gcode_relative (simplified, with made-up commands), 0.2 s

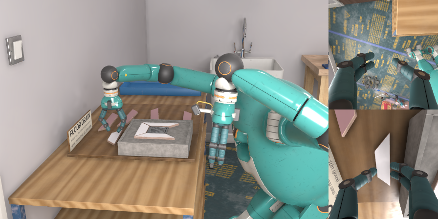R 625 -239 59, -1 0 -100, -96 27 1, 29, tips 0 -23 144, 12 23 146, -12 23 146. L 368 399 199, 13 8 -99, -38 -92 -12, 39, tips 0 29 145, 12 -28 147, -12 -28 147. Base. Camera 653 1276 628, -15 -94 -31, -99 17 -2

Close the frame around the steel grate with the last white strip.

T1 G91 G1 X0.0 Y0.0 Z0.0 A0.0 B0.0 C0.0 S22.0
T1 M100 (thumb) 0.0 0.3 1.3
T1 M100 (index) 0.0 -1.1 0.4
T1 M100 (middle) 0.0 -1.1 0.4
T2 G91 G1 X0.0 Y0.0 Z0.0 A0.0 B0.0 C0.0 S39.3
